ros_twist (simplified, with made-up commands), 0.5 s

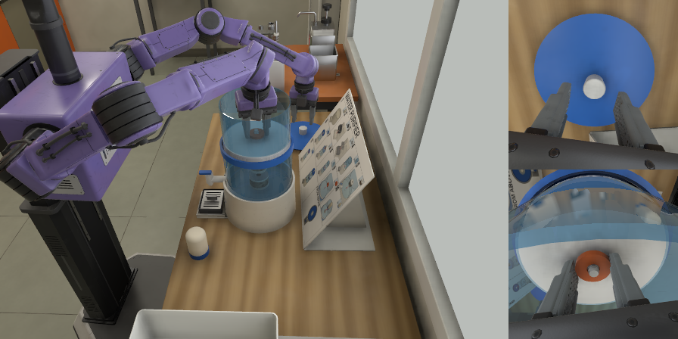R 487 55 280, -5 17 -98, -95 -31 0, 40. L 606 435 80, 0 0 -100, 98 -20 0, 53. Base. Camera 609 -789 850, -12 76 -63, 99 12 -5

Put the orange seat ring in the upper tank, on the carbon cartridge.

right_twist: {linear: {x: 0.000, y: 0.000, z: -0.004}, angular: {x: 0.00, y: 0.00, z: 0.00}}
right_gripper: {position: 0.078}
left_twist: {linear: {x: 0.000, y: 0.000, z: 0.000}, angular: {x: 0.00, y: 0.00, z: 0.00}}
left_gripper: {position: 0.053}
cmd_vel: {linear: {x: 0.000, y: 0.000}, angular: {z: 0.000}}
